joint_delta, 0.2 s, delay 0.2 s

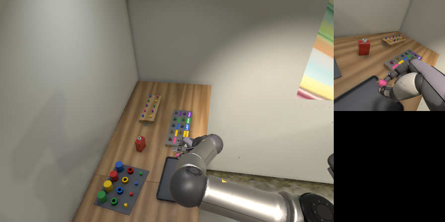R joints 106 -4 -64 115 -41 56 125, 425 -480 86, 47 16 -87, 33 -94 0, 4, tips 13 28 105, 13 52 105, 5 37 57, -8 35 50. Torso joints 783. Base. Camera 299 160 889, 19 -73 -66, -98 -20 -6

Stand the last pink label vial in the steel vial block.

R492502503497508501497496t500505499i500496499m500500500r500500500 T535 B500500500
